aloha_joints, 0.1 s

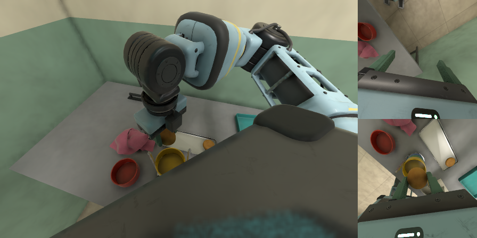R joints 115 30 -79 129 103 -97 -98, 316 -89 276, 0 0 -100, 32 -95 0, 48. L joints 30 112 4 120 116 -92 29, 331 436 344, 0 0 -100, 0 100 0, 110. Torso joints 462. Base. Head -29 52. Camera 145 -36 572, 54 -30 -78, -48 -88 0
[0.532, 1.946, 0.068, 2.092, 2.023, -1.610, 0.506, 1.00, 2.014, 0.524, -1.376, 2.260, 1.800, -1.701, -1.709, 0.44, 0.462, 0.000, 0.000, 0.000, -0.500, 0.901]

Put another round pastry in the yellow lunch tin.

[0.531, 1.947, 0.070, 2.092, 2.024, -1.609, 0.507, 1.00, 2.031, 0.489, -1.375, 2.318, 1.826, -1.677, -1.645, 0.43, 0.461, 0.000, 0.000, 0.000, -0.499, 0.901]
